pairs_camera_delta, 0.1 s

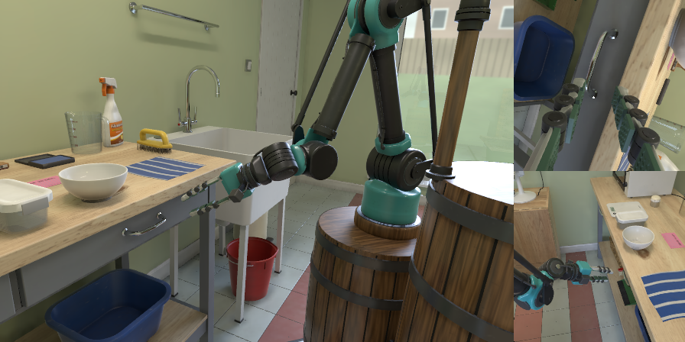R -166 84 890, -87 42 26, -46 -88 -13, 32. Camera 465, 5 -96 -28

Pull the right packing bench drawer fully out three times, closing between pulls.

position x=-16 y=+19 z=+3 rotation rx=-6.2 ry=+2.0 rz=+1.0
